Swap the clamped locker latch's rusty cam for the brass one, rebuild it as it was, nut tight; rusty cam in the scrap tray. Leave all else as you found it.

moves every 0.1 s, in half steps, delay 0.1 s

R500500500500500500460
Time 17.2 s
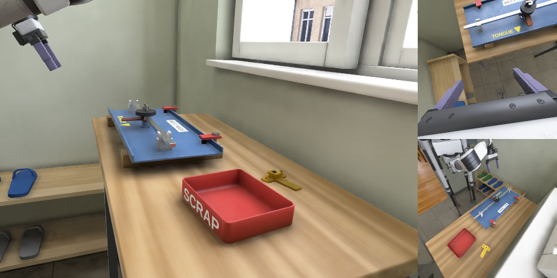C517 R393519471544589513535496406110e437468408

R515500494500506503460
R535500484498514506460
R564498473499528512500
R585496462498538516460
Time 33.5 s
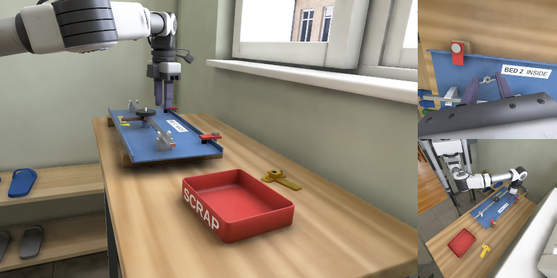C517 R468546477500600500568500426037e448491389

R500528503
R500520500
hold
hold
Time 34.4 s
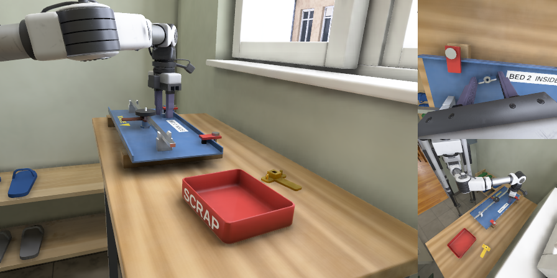C517 R468551478500600500567500425052e449494390

hold
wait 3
R500478500502496497514
R500456497506488495500
R499436484519466485500
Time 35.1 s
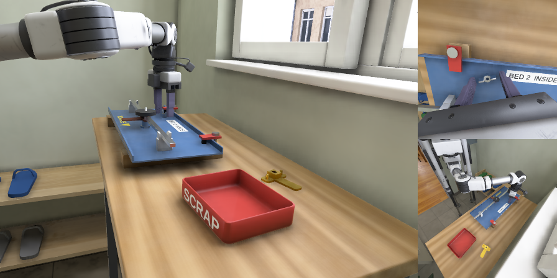C517 R468549478501600501568500427052e449494390

R499432469532442474500
R496438449542428472500
R490448437547426475500e478556342
R485464428551426483500e467594340
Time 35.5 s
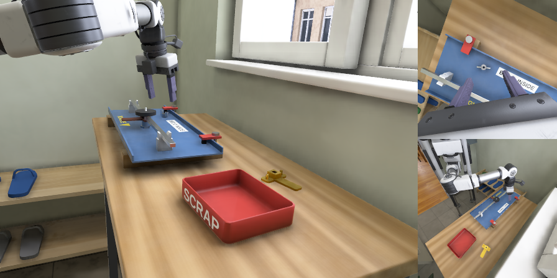C517 R468536471512596526591500459066e447491372

R481474423553424490500e456620357
R477484419552424498500e446638383
R474492422553426503500e445648420
R476510436547434508500
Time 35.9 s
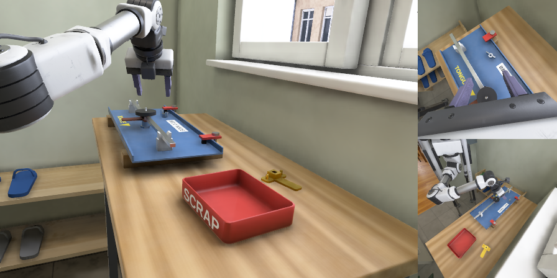C517 R463531456495579561600500509066e439513343

R481524453535446510500
R488530476519468507500
R495526491506486505500
R497518500
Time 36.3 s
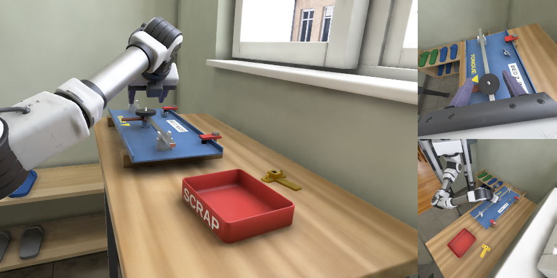C517 R460534447471564572592499539066e432534338

R500508500499500502500
hold
hold
hold
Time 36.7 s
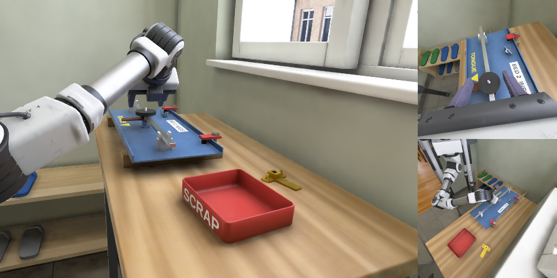C517 R460536447470564571592500539066e431536338

R499512504
R498522506
R496526505
R499520502
hold
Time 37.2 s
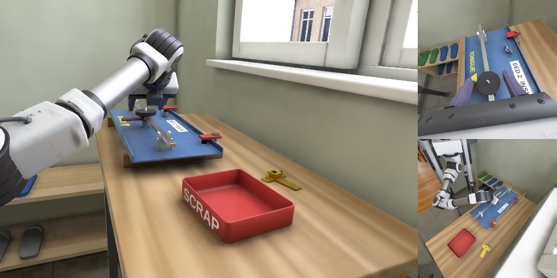C517 R460539448470564571592500539066e431537338

R500504500
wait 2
R500500500500500500460
R500500500500500500460
R500500500500500500460
hold
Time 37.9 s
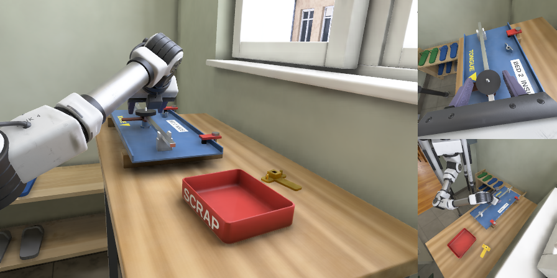C517 R460541448470564571592500539066e430538338

hold
R500500500500500500460
R500500500500500500490
R500500500500500500490
R500500500500500500490
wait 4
R500480500
R500458500
